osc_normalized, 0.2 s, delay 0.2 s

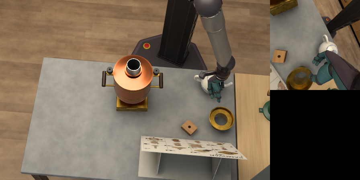R 403 356 893, 48 47 -75, -53 -52 -67, 35, tips 15 22 125, 24 72 125, 6 72 125, -10 40 66, -21 39 59. Base. Camera 1280 304 2571, -40 -16 -90, -44 90 3

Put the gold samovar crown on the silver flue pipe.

[0.001, 0.004, -0.001, 0.000, 0.000, 0.000, 0.27, 0.000, 0.000, 0.000, 0.000, 0.000, 0.000, 0.000, 0.000, 0.000, 0.000, 0.000, 0.000, 0.000, 0.000, 0.000, 0.000, 0.000, 0.000]
